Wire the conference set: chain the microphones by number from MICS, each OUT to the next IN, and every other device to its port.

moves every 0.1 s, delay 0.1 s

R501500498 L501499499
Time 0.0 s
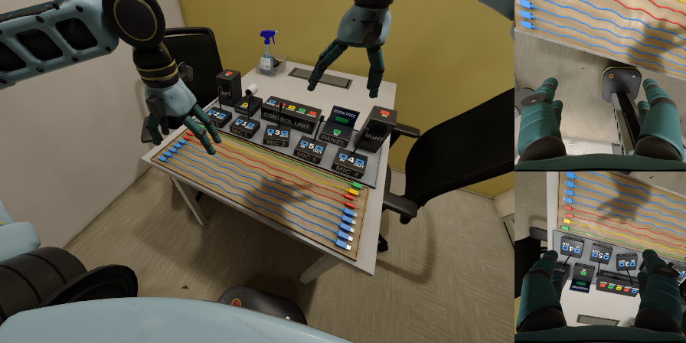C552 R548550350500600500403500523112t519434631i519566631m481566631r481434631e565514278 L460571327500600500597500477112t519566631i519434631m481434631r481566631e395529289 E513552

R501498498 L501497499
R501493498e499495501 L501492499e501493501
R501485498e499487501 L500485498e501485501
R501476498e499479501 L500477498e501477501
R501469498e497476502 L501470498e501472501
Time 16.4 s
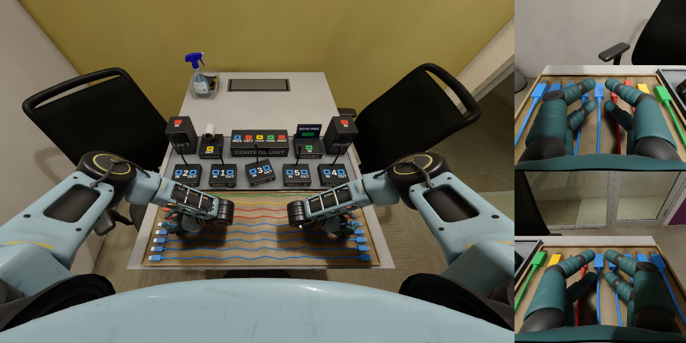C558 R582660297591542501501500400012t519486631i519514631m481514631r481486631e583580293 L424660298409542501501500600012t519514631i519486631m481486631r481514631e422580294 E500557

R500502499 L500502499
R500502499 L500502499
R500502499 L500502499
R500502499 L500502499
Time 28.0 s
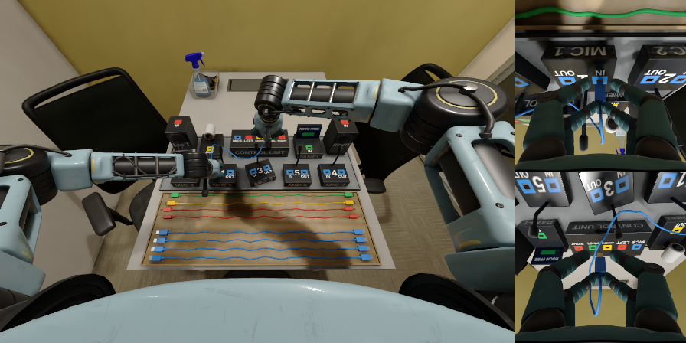C558 R509615364501591542400500502026t519479631i519521631m481509630r481491630e573548303 L457649345498587549400498500025t519521631i519479631m481492628r481509628e398566287 E500557

hold
L500503498
hold
hold
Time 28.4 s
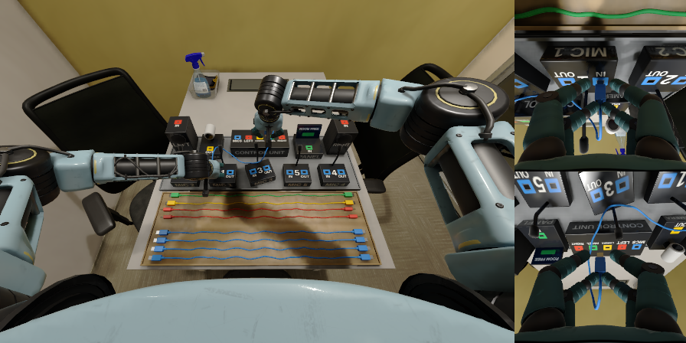C558 R509615364501591542400500502026t519479631i519521631m481509630r481491630e573548303 L457650345498587550400498500025t519521631i519479631m481492628r481509628e398566287 E500557

hold
L500501499
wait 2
L500504499
L500508499
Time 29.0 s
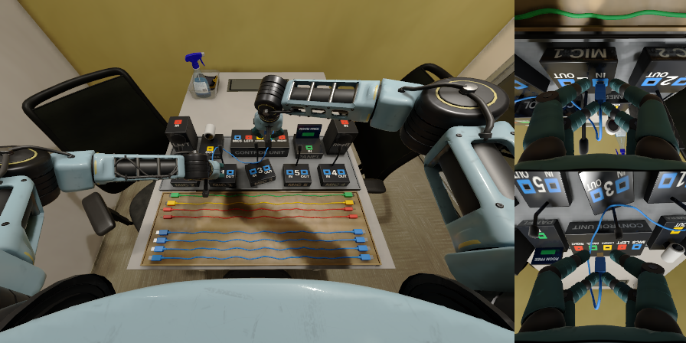C558 R509615364501591542400500502026t519479631i519521631m481509630r481491630e573548303 L457650345498587550400498500025t519521631i519479631m481492628r481509628e398566287 E500557

L500511499
L500514499
L500516499
L499517499
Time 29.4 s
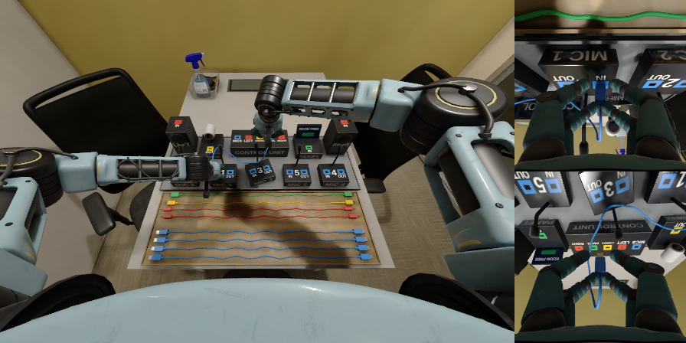C558 R509615364501590543400500502026t519479631i519521631m481509630r481491630e573548304 L457652346498586550400497500025t519521631i519479631m481492627r481509627e399567288 E500557

L499516499
L499515499
L499511499
L499506498
